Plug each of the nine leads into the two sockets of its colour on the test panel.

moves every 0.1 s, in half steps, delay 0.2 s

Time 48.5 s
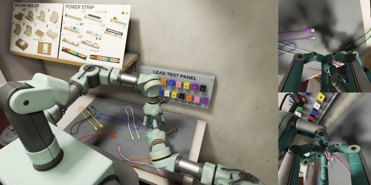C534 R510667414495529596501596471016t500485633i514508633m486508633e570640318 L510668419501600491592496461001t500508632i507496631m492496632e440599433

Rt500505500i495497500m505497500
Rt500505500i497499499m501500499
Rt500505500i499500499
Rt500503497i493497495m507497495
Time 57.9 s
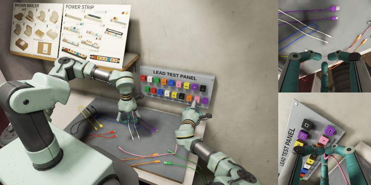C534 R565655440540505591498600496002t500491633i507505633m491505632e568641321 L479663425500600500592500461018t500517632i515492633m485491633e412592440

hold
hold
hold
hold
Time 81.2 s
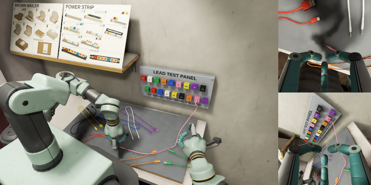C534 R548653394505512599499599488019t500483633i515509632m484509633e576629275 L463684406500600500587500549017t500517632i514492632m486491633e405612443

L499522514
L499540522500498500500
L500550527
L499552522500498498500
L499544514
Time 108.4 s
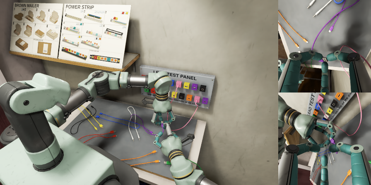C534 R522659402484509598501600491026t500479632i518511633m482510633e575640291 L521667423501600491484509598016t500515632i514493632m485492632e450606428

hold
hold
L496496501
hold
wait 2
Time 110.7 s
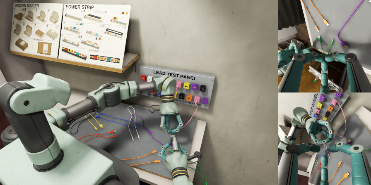C534 R528661387497504600499600496026t500479632i518511633m482510633e572643275 L530669407503581442485558580003t500509633i508496633m491495633e461618419

R498496500 Lt500497497i496503496m504502497
R511494498500502500500 L495496495502506499500t500500497i498502497m501501497
R530488497498504500500 L494496488506516499500t500507499i505498498m495497498
R563480494498508500500 L495494478513534499500t500512500i510494500m490494500
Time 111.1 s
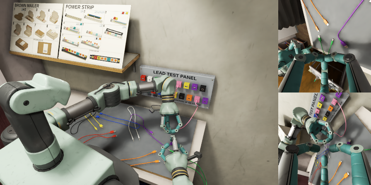C534 R528661387497504600499600496026t500479632i518511633m482510633e572643275 L530669407503581442485558580000t500507633i506496634m493496633e461618419

R597472490496510499500 L495494470521550499500t500511500i511494500
R624464486496512499500 L496498466526566496500t500507500m493496501
R641462485494514499500 L497506470528574492500i504498500
R647458485494516501500 L499520477529578488500
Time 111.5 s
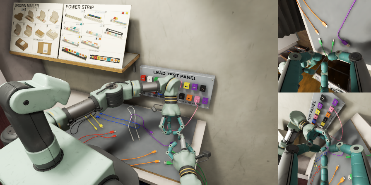C534 R538659386501506600499600494026t500479632i518511633m482510633e573638270 L530668404493585448501552585021t500519633i515491632m484491633e465615415

R649458487494516501500 L499530487528580486500
R645458486494516501500 L499538494527582482500
R640458487494516499500 L499540496525582479500
R618464486494514499500 L501540496522582476500
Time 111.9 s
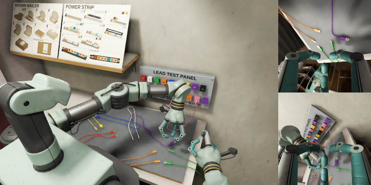C534 R562653384509509599499600491026t500479632i518511633m482510633e573628261 L530672401480593468540538583026t500521633i518490633m482489633e471611408

R591472490496510499500 L500540498520580476500
R555480494 L501536502516580473500
R525490498498504500500 L503530507513580470500
L508522520511576472500
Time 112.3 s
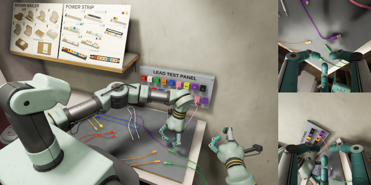C534 R580648382515511598498599489026t500479632i518511633m482510633e572622256 L530678402481597486573523564026t500521633i518490633m482489633e471611408

L510514529506570473500
R496496499 L513508534505554479500
L511504531502536484500
L508500520502520492500
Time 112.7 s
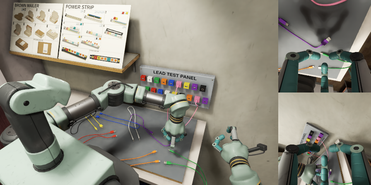C534 R583648382517512598498599488026t500479632i518511633m482510633e572622256 L532683405495600499597505524026t500521633i518490633m482489633e467611413

L502498511501510496500
hold
hold
hold
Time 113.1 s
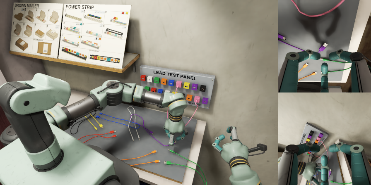C534 R584648382517512598498599488026t500479632i518511633m482510633e572622256 L534684409500600500599500512026t500521633i518490633m482489633e465612415

L499508506500484500500
L503520513500468500500
L508536520498448500500
L509546525499440498500
L508548520500448498500
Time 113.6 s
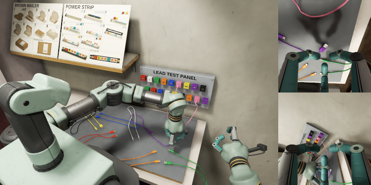C534 R583647382517512598498599488026t500479632i518511633m482510633e572622256 L534685410500600500598500517026t500521633i518490633m482489633e465613415

L503546513500464498500
L499534506
L498522501500492500500t500495500i496502500m504502500
Lt500494500m505503500
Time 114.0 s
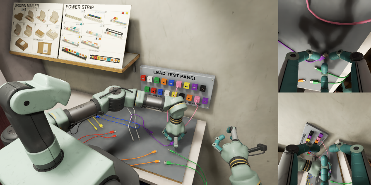C534 R584648382517512598498599488026t500479632i518511633m482510633e572622256 L536693413500600500590500544026t500521633i518490633m482489633e466619413

Li496502500
Lt500496500i496502500m504503500
Lt500501499i499500499m501501499
Lt500499498i496502497m504502497
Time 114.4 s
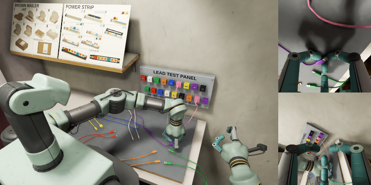C534 R583647382517512598498599488026t500479632i518511633m482510633e572622256 L536695413500600500588500548018t500516633i515491633m485491633e467621412

Lt500498498i495502497m505503497
hold
Lm504502498
hold
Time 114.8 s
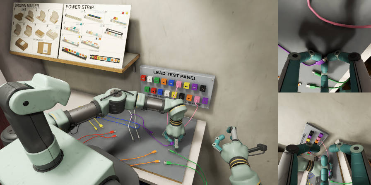C534 R583648382517512598498599488026t500479632i518511633m482510633e572622256 L536695413500600499588500548017t500516632i515492632m486492632e467621412

hold
L496498499
R496496501 L496494499
R485498505500498500500 L494482501
R467502509500496500500 L490468500500496500500
R437506516502492500500 L477448503500486500500i496502498
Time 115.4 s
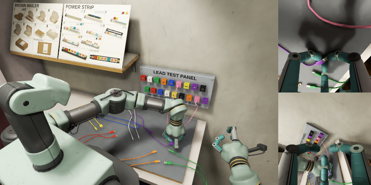C534 R583648382517512598498599488026t500479632i518511633m482510633e572622256 L536695413500600500588500548016t500515632i514492632m486492632e467621412

R410510524502490500500 L462434506500470502500e470466534
R390514532502486500500 L443422507498450501500
R381516536500486498500e515524553 L430418509495434503500
R376516537502484499500e515526561 L420418508495422503500
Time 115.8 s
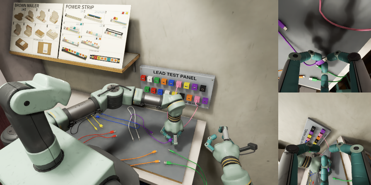C534 R576649384514512598498599488026t500479632i518511633m482510633e573623258 L534689414500600500585500553016t500515632i514492632m486492632e464617416

R375516537502484500500e513530567 L416424509495416505500
R375516535502484500500 L410436508495414505500
R373516534500484500500 L404452509493412504500
R375518535500484500500 L397470511493412503500
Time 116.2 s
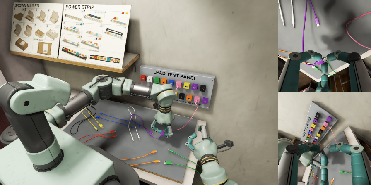C534 R557652390506511599499599489026t500479632i518511633m482510633e575627267 L523677415499600497558502581016t500515632i515492632m486492632e453610425

R375518537502484500500 L397482519493412503500
R375518537502484500500 L407492536493420503500
R375518537502484499500 L426494553494430501500
R375516535502484499500 L450496556496452501500
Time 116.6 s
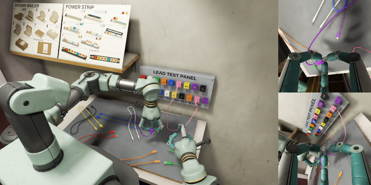C534 R535655396496510599500599490026t500479632i518511633m482510633e576634279 L506671417500600493508507599016t500515632i515492632m486492632e438609434

R375518535502484499500 L470496551498470501500
R377516535500484500500e474548605 L486498534
R384516533500486500500e471544600
R405512527500488500500 L497498505
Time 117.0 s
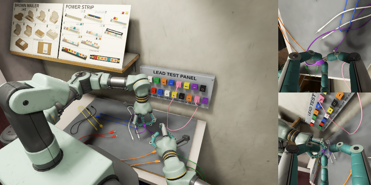C534 R518658401489509599501600491026t500479632i518511633m482510633e573643294 L498670425502600491483509598016t500515632i515492632m486492632e427611439

R430508519
R458504511
R479500503502498500500
hold
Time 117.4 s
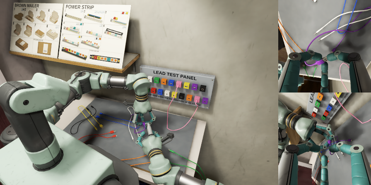C534 R501661406482509598502600491026t500479632i518511633m482510633e569650308 L498670427502600491480509598016t500515632i515492632m486492632e426611439

Li496503497m503501499
hold
hold
hold
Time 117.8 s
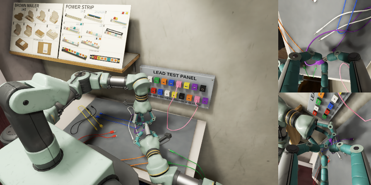C534 R499661407481508598502600492026t500479632i518511633m482510633e567651310 L498670427502600491480509598016t500515632i515493632m486492632e426611439

hold
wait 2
R499502514499500504500
R499506533498502510500
R500512555496504516500
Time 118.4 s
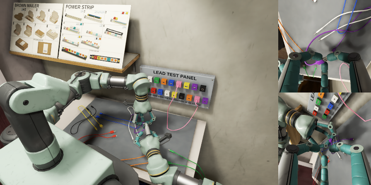C534 R499661407481508598502600492026t500479632i518511633m482510633e568651309 L498670427502600491480509598016t500515632i514493631m486492632e426611439

R496516569495506519500
R494526569496506516500 Li496501498m504502498
R492532560
R491530547499502506500
